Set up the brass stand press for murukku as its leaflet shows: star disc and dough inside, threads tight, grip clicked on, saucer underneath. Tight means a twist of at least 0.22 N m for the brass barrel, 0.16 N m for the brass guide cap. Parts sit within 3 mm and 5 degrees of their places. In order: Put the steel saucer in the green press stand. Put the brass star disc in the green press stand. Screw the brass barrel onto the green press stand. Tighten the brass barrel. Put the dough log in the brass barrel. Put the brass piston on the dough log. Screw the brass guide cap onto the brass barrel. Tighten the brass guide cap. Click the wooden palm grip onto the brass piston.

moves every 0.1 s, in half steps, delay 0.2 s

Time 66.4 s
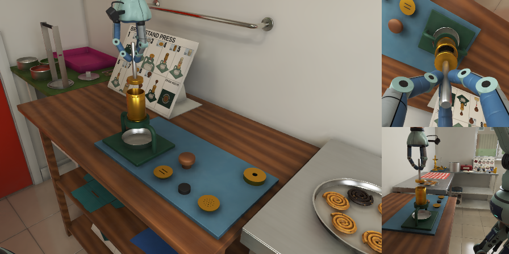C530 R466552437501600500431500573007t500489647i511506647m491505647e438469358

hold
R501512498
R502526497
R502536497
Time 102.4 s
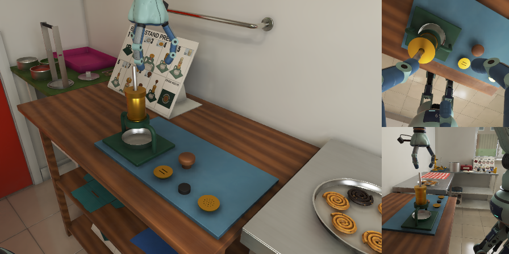C530 R479553428499600501567501425078t500453646i541523646m459524647e442467354

R565560453501496498500
R560566457500496500500
R550578465498496499500
R539588472
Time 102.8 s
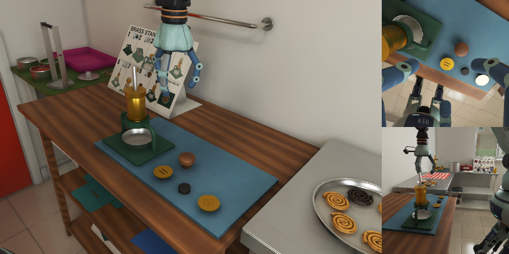C530 R496568417499600500569501428078t500453646i541523646m459523647e451471354

R522592483
R511596490
R505596496
R501588498
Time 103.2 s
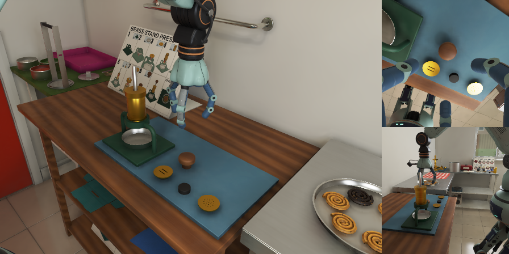C530 R504587412499600500570500429078t500453646i541523646m459523647e458478359

R498568499
R497546501
R500520500
R500506500
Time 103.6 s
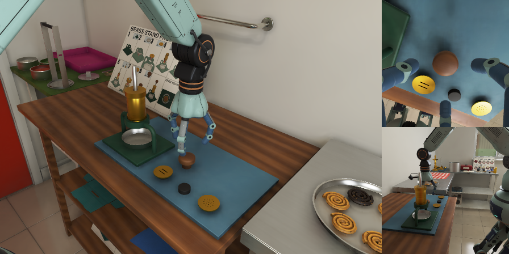C530 R504603411499600499570500429078t500453646i541523646m459523647e462483364

hold
hold
R500508500t500505500i496498500m504497500
R500518500
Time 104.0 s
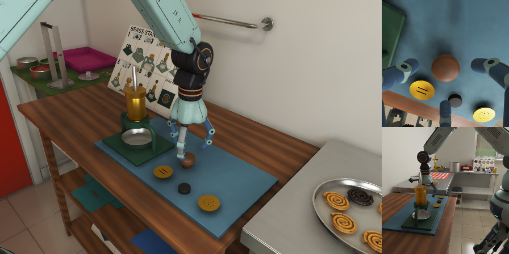C530 R504606412500600500570500429078t500453646i541523646m459523647e463485365

R500526500i496498500m504498500
R500530500t500505500i496498500m505498500
R500530500i496498500m505498500
R499524502t500504500i496498500m505497500
